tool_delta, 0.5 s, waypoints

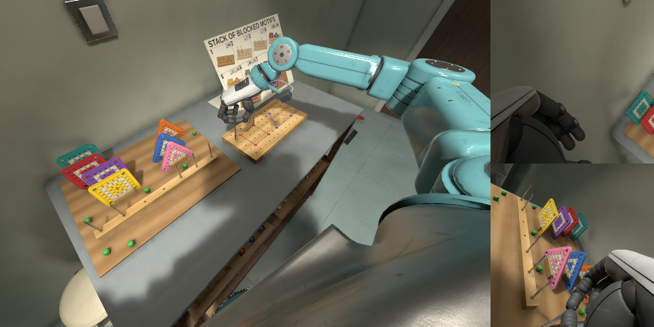R -34 374 441, -11 99 -1, -99 -11 -5, 0, tips 18 37 106, 20 53 108, 7 43 66. L -505 143 144, 0 100 0, 55 0 -83, 23, tips 15 -28 124, 24 -65 125, 6 -65 125. Base. Head -33 52. Camera 525, 0 79 61, 100 0 0

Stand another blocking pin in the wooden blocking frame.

R432397509500499505500t500502499i500498499m500500500 L500500500500500500501t500501500i500500500m500500500 B500500500
